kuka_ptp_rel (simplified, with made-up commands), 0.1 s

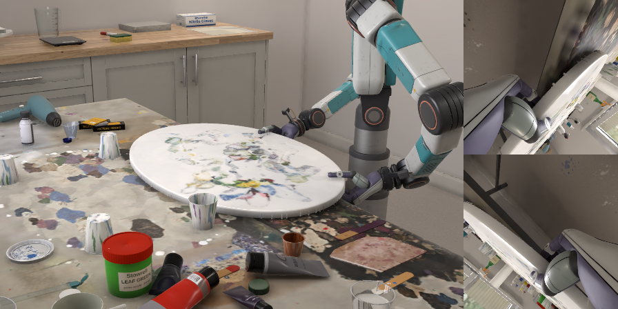R joints -12 45 -42 111 -140 -6 -26, 346 -64 19, 59 72 36, 32 21 -93, 14, tips 16 35 122, 21 66 123, 4 64 123, -13 61 119, -27 60 108. L joints -45 51 -52 110 -99 -81 -61, 112 280 17, 93 5 37, -35 -24 91, 15, tips 16 -34 121, 21 -66 123, 4 -62 123, -13 -57 120, -28 -58 108. Torso joints 404. Camera 118 1743 593, 16 -93 -33, -98 -18 1

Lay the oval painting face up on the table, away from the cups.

R: PTP_REL {A1 0.02, A2 0.05, A3 0.11, A4 0.10, A5 0.16, A6 0.67, A7 0.09}
R: GRIP(0.4)
L: PTP_REL {A1 -0.02, A2 0.18, A3 -0.01, A4 0.18, A5 0.34, A6 0.31, A7 0.16}
L: GRIP(0.0)
